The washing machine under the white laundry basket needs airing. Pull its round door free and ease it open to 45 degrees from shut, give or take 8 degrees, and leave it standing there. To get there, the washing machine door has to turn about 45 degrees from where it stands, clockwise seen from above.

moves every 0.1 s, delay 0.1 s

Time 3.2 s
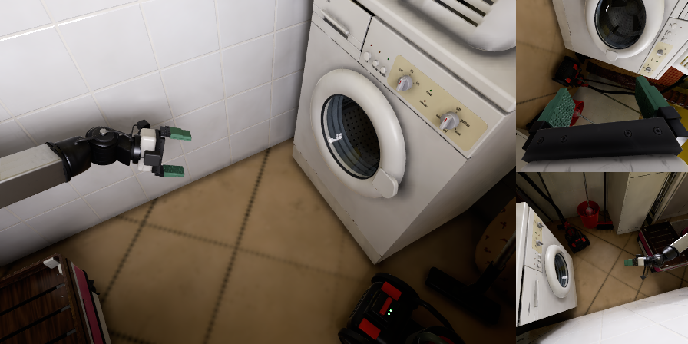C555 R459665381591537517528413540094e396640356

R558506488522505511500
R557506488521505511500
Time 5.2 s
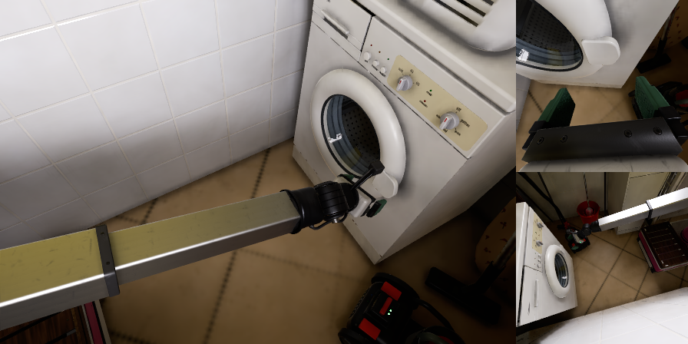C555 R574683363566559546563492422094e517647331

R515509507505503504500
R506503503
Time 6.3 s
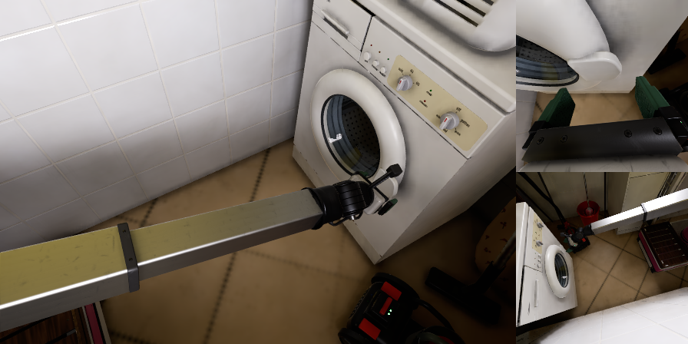C555 R585690370565560548559500419094e531655338

R513510510
R509508507
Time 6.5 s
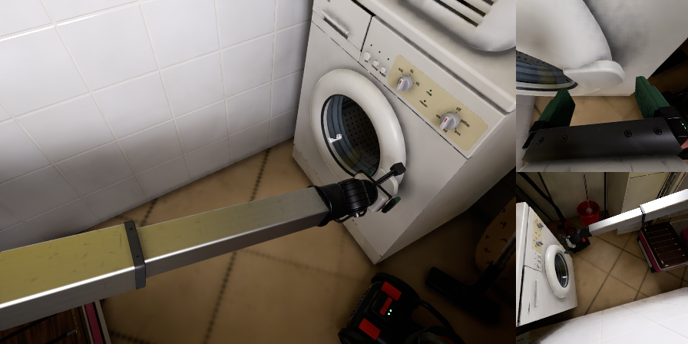C555 R588693373565560548559500419094e535658340

R505505504
R503502502
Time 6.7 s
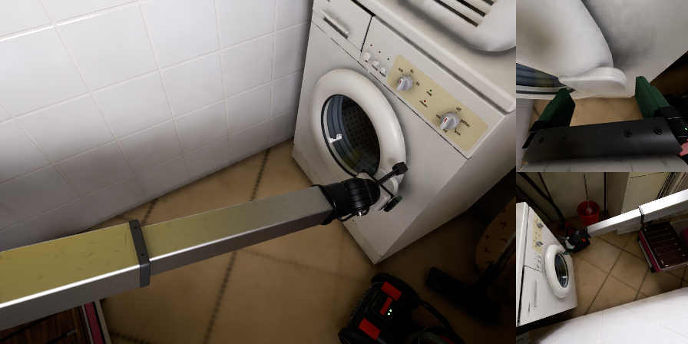C555 R591695375565560548559500419094e537660342

hold
R500499500500500500460
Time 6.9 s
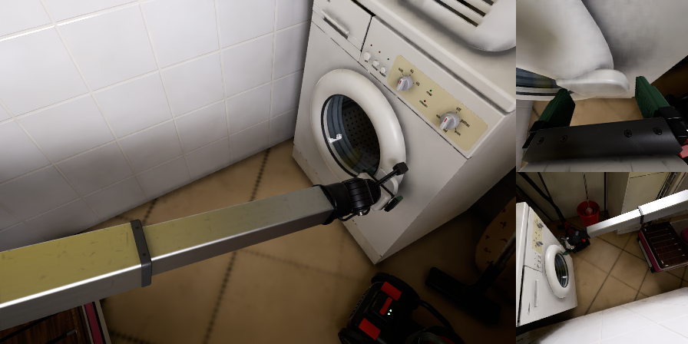C555 R591696375565560548559500419094e537661343

R500499500500500500460
R500499500500500500460
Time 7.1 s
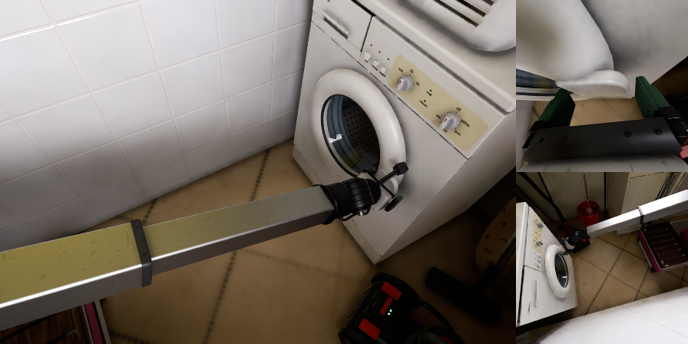C555 R591696375565560548559500419094e537661343

R502499499500500500460
R501499500500500500490
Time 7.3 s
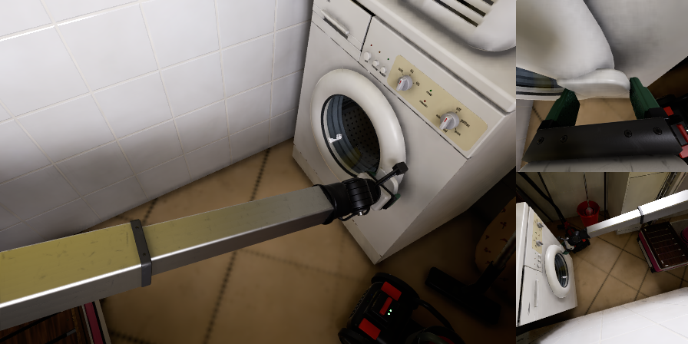C555 R591696375565560548559500420078e537661343

R501499500500500500490
R501499500500500500490
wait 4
R499499498500501500500
R495499497500502500500
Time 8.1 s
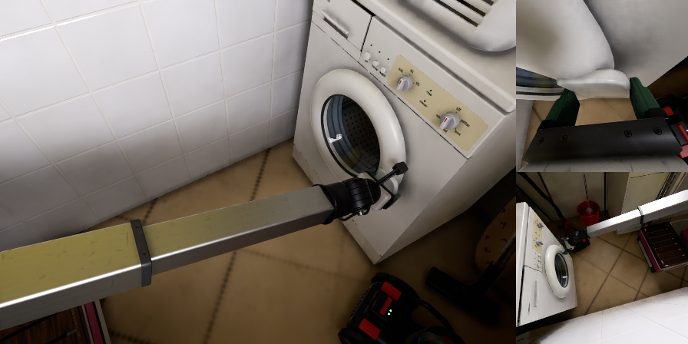C555 R591696375565560548559500420078e537661343

R489499494500504500500
R482499492500506500500
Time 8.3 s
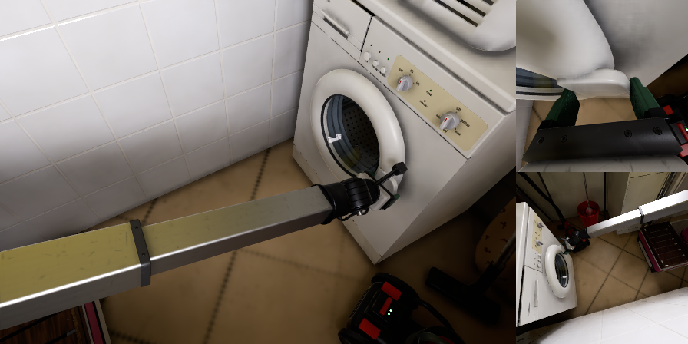C555 R590696375565560547559500419078e537660343

R474499489500509500500
R469499488500510500500
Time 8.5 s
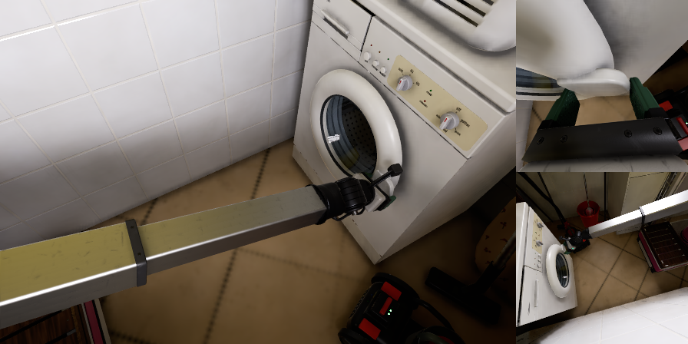C555 R587696373567560544555500416078e533660342

R465500488501510500500
R463500489501511500500
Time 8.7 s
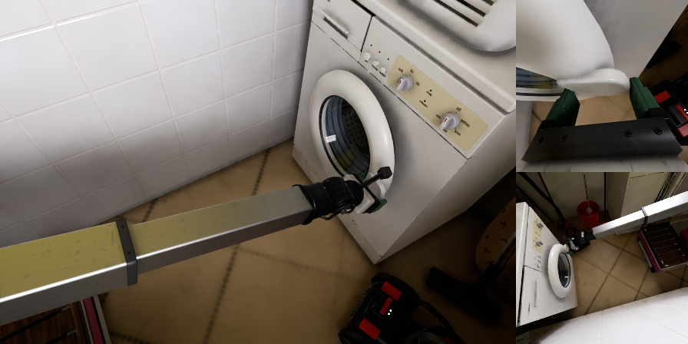C555 R580696371570560539548500412078e526660342

R459500490501511501500
R457500491501511501500
